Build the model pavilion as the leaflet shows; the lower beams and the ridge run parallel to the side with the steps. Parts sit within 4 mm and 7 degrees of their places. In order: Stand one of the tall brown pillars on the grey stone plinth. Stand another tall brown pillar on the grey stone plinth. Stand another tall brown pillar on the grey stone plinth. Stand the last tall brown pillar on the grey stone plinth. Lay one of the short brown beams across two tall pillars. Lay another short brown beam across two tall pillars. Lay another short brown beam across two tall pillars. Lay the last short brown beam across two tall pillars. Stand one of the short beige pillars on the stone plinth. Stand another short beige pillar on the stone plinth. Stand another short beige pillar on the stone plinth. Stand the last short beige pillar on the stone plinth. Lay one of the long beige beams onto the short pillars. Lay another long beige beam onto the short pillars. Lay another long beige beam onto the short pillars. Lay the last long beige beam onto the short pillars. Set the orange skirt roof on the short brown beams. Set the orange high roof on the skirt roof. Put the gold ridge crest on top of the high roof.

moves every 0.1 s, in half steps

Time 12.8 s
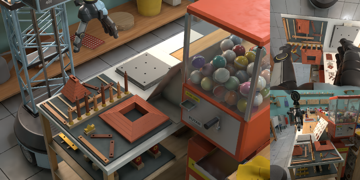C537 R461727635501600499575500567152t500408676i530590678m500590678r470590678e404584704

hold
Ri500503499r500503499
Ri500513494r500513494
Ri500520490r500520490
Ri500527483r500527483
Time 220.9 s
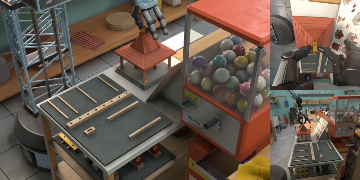C537 R515735671505600494565492424021t500476676i530604672m500521678r470604672e450588735

R500496500t500499500i500516489r500516489
R500482500t500497500i500513490m500504500r500512491
R500464500t500494500i500510492m500507500r500508494
R500450500t500490500m500510500r500505496
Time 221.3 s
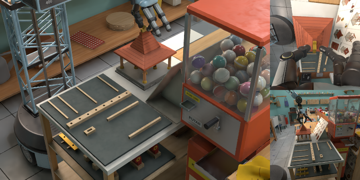C537 R515731671505600494565492424029t500473676i530622659m500525678r470622659e448586736

R494442505t500489500m500511500
R478432517t500488500m500512500r500501499
R455426533t500488500i500501499m500512500r500501499
R429440552t500489500m500510500
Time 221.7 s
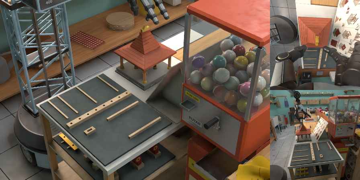C537 R510717675506600494565492424056t500460676i530624657m500539678r470624657e437580742

R412464564
R407484568
R411492566
R422496557
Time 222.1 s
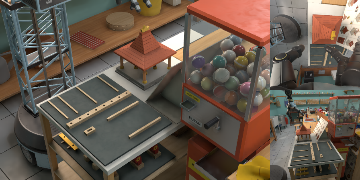C537 R492712689506600494565491424069t500453676i530625657m500545678r470625657e416572751

R437496545
R457498531
R472498521
R487500511
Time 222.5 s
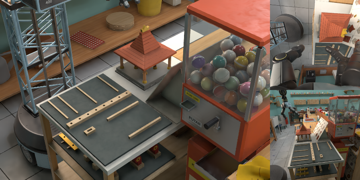C537 R481711696506600494565491424069t500453676i530625657m500545678r470625657e405570755

R494500505
hold
R500500500
hold
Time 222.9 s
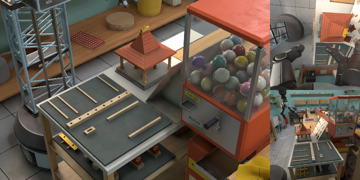C537 R481711697505600494565492424069t500453676i530625657m500545678r470625657e404570755

hold
hold
hold
hold
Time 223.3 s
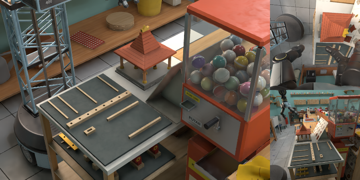C537 R481711697505600494565492424069t500453676i530625657m500545678r470625657e404570755

hold
hold
hold
hold
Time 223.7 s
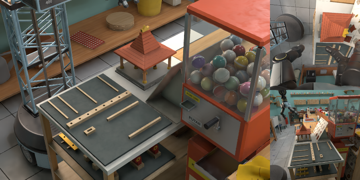C537 R481711697505600494565492424069t500453676i530625657m500545678r470625657e404570755

done
